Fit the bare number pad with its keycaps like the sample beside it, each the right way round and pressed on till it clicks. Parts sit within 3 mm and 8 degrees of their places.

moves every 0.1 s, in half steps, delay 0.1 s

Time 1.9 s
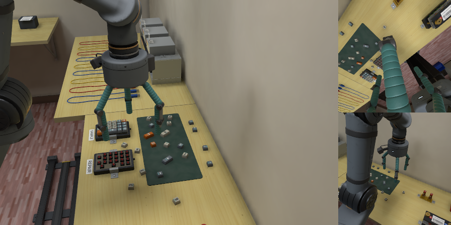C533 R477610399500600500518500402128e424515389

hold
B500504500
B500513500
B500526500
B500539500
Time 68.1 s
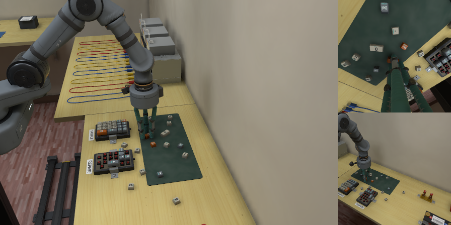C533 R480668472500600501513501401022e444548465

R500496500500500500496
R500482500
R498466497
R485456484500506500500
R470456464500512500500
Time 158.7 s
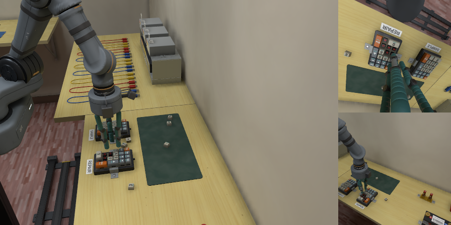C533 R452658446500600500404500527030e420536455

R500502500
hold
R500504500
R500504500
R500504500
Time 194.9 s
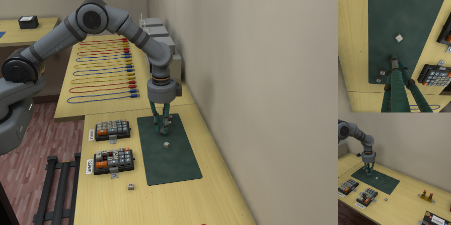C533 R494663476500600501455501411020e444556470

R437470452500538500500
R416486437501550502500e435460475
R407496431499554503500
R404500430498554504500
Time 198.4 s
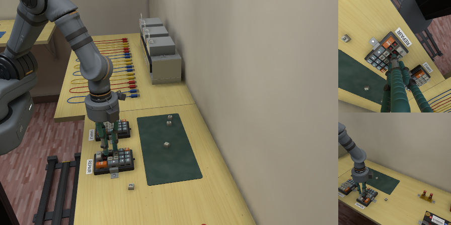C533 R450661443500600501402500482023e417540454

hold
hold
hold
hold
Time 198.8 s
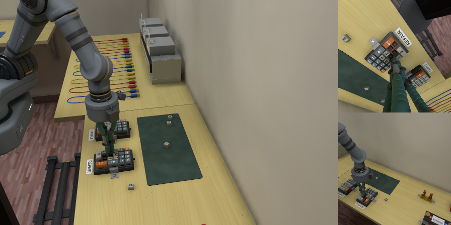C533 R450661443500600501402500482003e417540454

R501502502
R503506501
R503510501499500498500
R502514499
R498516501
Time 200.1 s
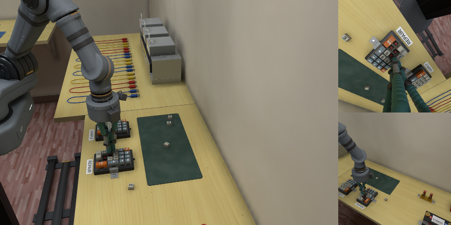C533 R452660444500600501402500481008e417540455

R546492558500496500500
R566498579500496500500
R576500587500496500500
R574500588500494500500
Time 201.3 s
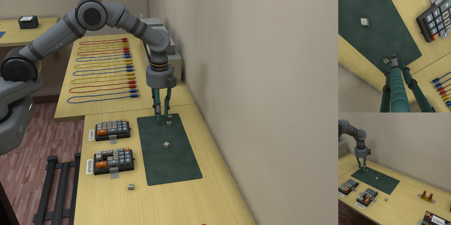C533 R496662497499600500404499471030e446563482

R539518544
R522512524
R511504510502500496500
hold
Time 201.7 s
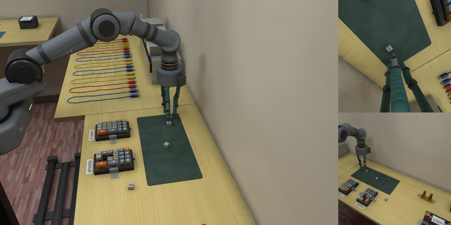C533 R501665504499600500405499470030e450570485

hold
hold
hold
hold
R502500499
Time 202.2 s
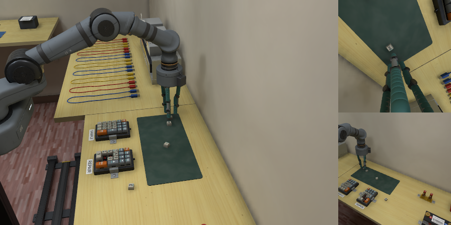C533 R502665504500600500405500470030e450569485

hold
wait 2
R499508498
R499516498
R500518500
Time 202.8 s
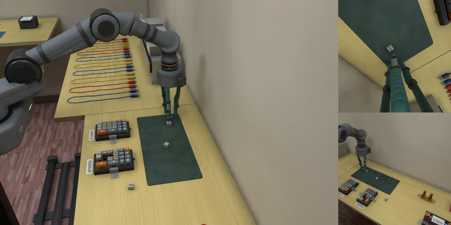C533 R501666504500600500405500470030e450570485

R500514500
R500508500
R500504500500498500488
hold
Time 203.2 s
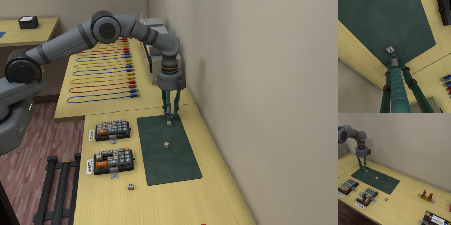C533 R501668504500600500405500469030e451571485

hold
hold
R500498500
R500482500
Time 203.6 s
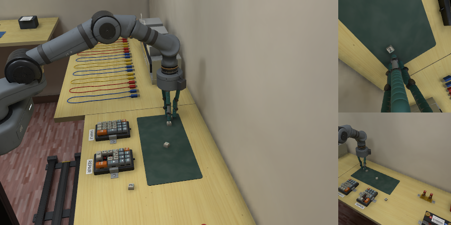C533 R502668504500600500405500469020e451571485

R498466497500498500497
R487456482500486500497
R472454463500470500497e469448481
R452468438500448500500e456438471
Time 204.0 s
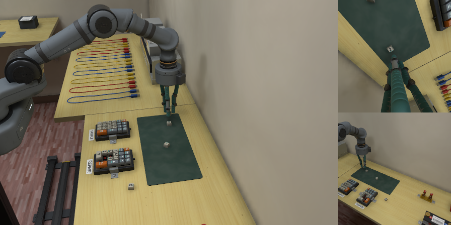C533 R499660500500600501409501458020e446563483

R433486417498428501500
R427496407499420503500
R426498405499420503500
R427500407498420501500
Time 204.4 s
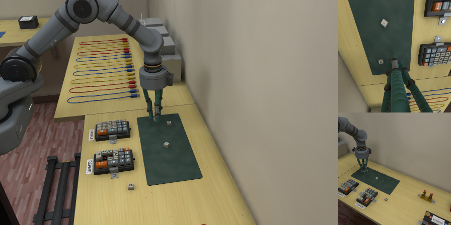C533 R484658480501600501446501416020e436549473

R425500408498418501500
R426502405498418501500
R429502406498420504500
R427500404498420504500
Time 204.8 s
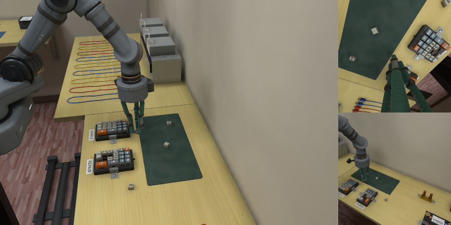C533 R468658460501600501505501400020e428540462

R428502408498420501500
R435504416498428501500
R446506430499440503500
R465510451499458503500
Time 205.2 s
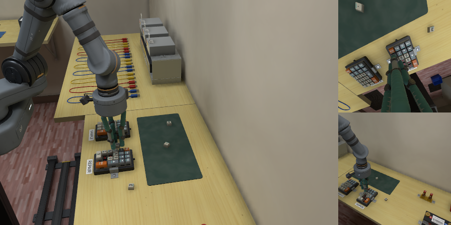C533 R454658441501600502556501417020e423535450

R480510472498476501500
R490506488497488502500
hold
hold
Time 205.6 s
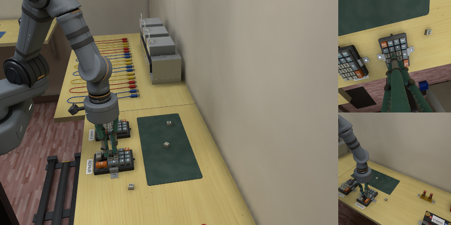C533 R451660438500600501565500424020e423535448

hold
hold
R501504502503500501500
R501510502e503508498
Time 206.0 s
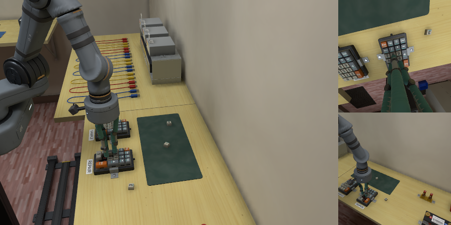C533 R451660438500600501565501424020e424535447

R500512500
R498508501
R500504500
hold
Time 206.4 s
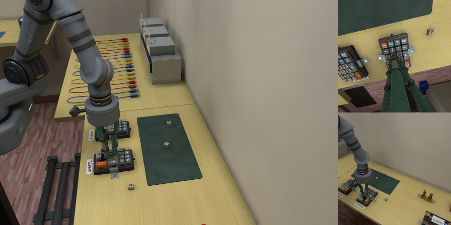C533 R451662438500600502565502424020e424537447

hold
hold
R499500498500500500504
R499498498
R500496500
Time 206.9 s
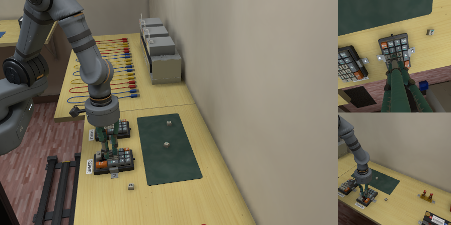C533 R451662438500600502565501424025e424537447

R500496500
hold
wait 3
R500500500500500500482
hold
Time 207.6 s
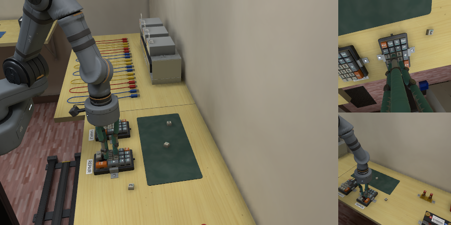C533 R451661438500600502565501424025e424536447

hold
hold
hold
hold
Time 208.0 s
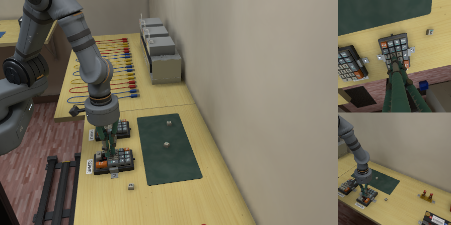C533 R451661438499600502565502424003e424536447

R501502502
R504508502
R503512501497500499500
R500514500
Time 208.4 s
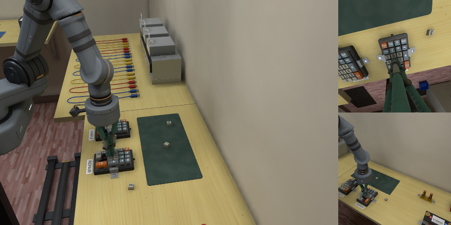C533 R451662438500600501565501424003e425537448

R500516500500500500500
R500518500
R500520500501500502497
hold
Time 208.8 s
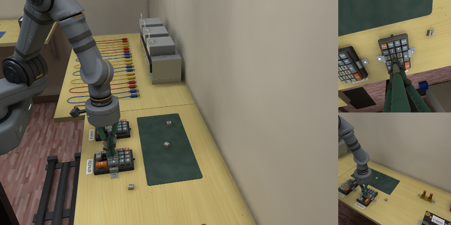C533 R451663438500600501565500424002e425537447

hold
hold
hold
R500504500
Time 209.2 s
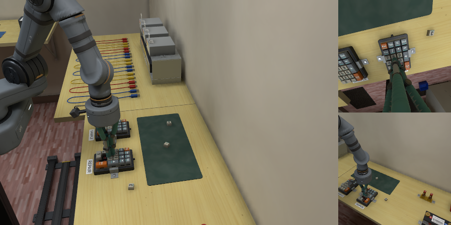C533 R451663438500600501565500424002e425537447

R504488502500502500524
R517480515500510500500
R530482536500520500500
R556490562500532500500
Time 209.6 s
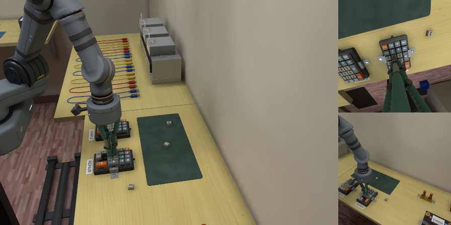C533 R454660440500600501561501421014e424536451

R578498583500544500500
R586502592500550500500
R585500593502552499500
R585500593501552497500
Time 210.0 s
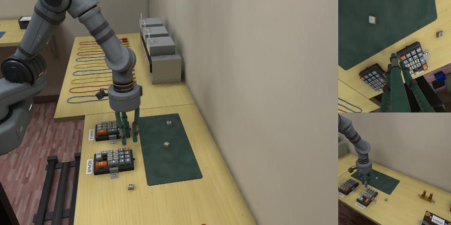C533 R470659458499600500532500405030e433542462

R585502593501550497500
R585508593502550499500
R585514590502550499500
R577520581501546497500
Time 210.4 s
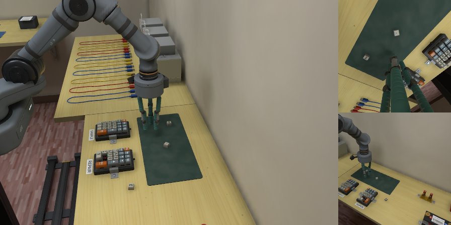C533 R488660479498600500493500400030e444554473

R565522570502538496500
R544518548502526496500
R528512525502516496500
R514504510
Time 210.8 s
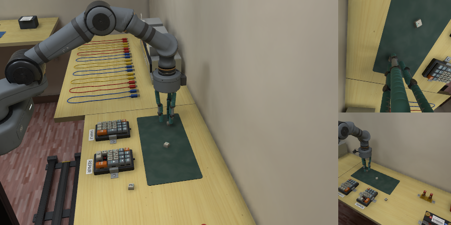C533 R500664492499600500469499405030e450564478

hold
hold
R500500500500500500500
hold
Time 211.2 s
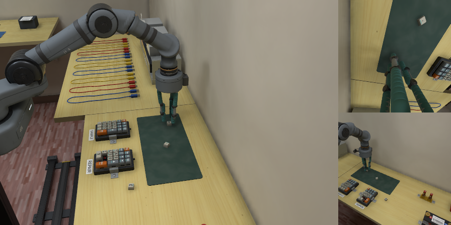C533 R501665493500600501467501406030e450564478

hold
R501508497
R502514499
R502516499
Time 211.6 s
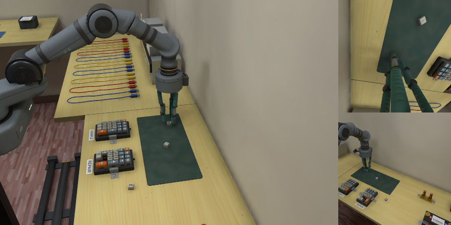C533 R501666493500600500467500406030e451565478

R500514500
R500510500
R500504500500500500488
hold
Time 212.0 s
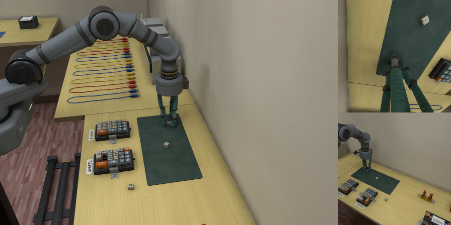C533 R501668493500600500467500406030e451566478

hold
hold
hold
hold
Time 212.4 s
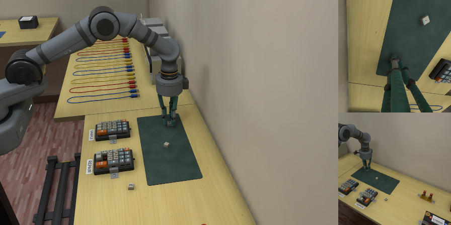C533 R501668493500600500467500406021e451566478

R500498500
R500482500
R496466498500498500500
R482456483500486500500
R465456463500470500500
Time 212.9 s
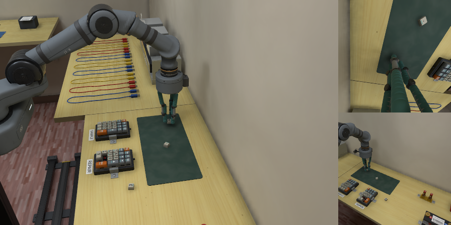C533 R500663492500600501469501405021e449561477

R439470437500450500500
R415486419498432501500e444436464
R406496408498426501500e443442458
R404500407499424503500e448448452
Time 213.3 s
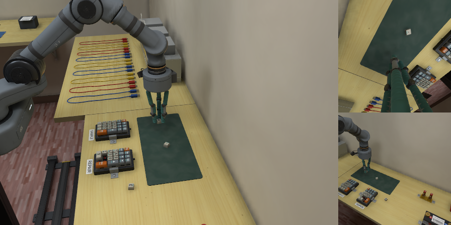C533 R486658477501600501510501401021e437547469

R405500406499422503500
R407500405499424503500
R407500405497424502500
R409502408497424502500
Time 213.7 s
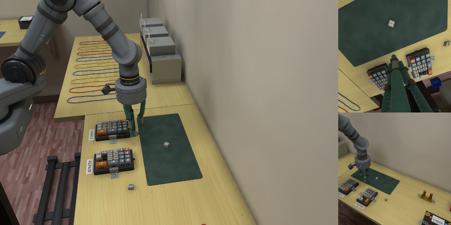C533 R465658457501600501563500422021e426537458

R417506417498432504500
R430508431499444503500
R453508452499462503500e484498475
R472508470498478504500e490508492
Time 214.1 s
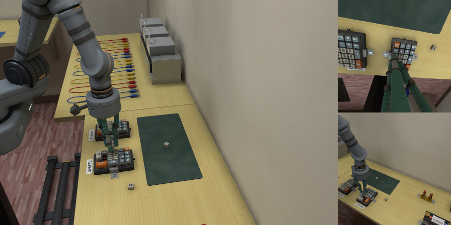C533 R449659440501600502592500460021e420533449

R485506488497490502500
R498504497498496501500
hold
R502500499
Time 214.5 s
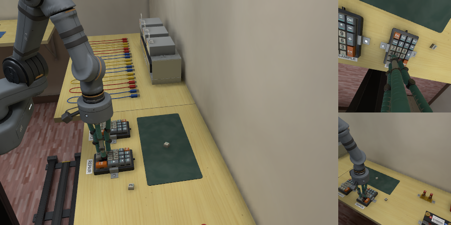C533 R447660437500600501594500467021e420534448

hold
hold
hold
R500502500500494500500
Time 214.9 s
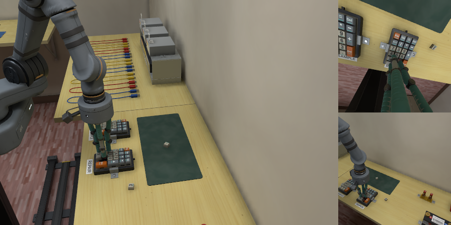C533 R447660437500600501594500467021e420534448

R500502500500488500500
R500502500500488500500
R500502500500488500500
R500508500
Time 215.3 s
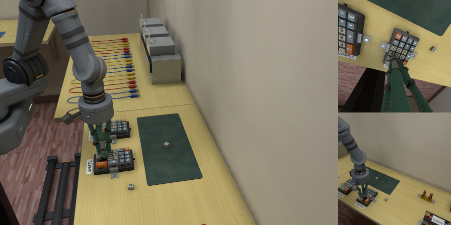C533 R447660437500600501597500474021e421534448

R500512500
R500510500
hold
hold
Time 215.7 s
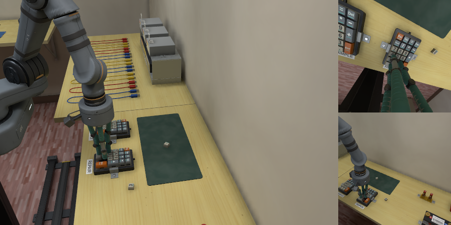C533 R447662437500600501597500476021e422535447

hold
hold
R500500500500498500504
R500498500
R499494498
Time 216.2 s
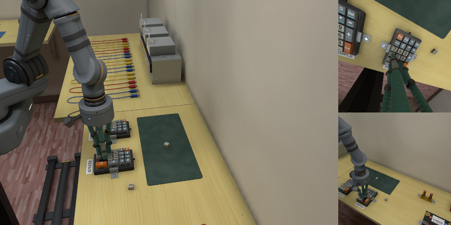C533 R447662437500600501597500477025e422535447

hold
R500498500
hold
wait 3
R500500500500500500482
